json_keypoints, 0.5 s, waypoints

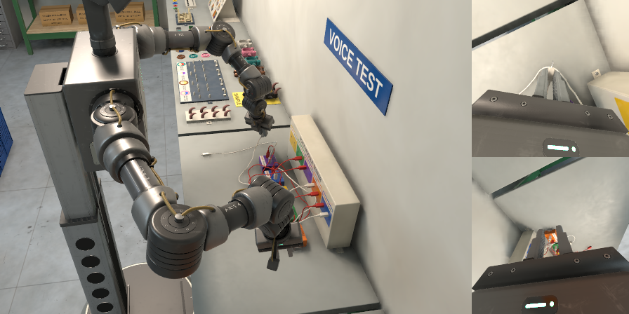R 453 -440 212, 26 24 -94, -96 19 -22, 24. L 597 311 79, 30 34 -89, 75 -66 0, 12. Base. Camera 180 -1137 1086, 16 78 -60, 98 -20 0
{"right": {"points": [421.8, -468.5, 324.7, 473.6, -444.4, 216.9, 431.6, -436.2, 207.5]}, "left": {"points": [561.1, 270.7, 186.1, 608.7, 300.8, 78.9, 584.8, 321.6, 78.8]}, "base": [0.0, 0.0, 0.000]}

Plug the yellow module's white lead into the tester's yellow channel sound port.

{"right": {"points": [421.3, -468.5, 324.6, 473.1, -444.4, 216.9, 431.1, -436.1, 207.4]}, "left": {"points": [544.6, 183.6, 259.1, 597.0, 186.3, 150.7, 591.9, 205.7, 150.6]}, "base": [-0.1, 0.0, 0.000]}
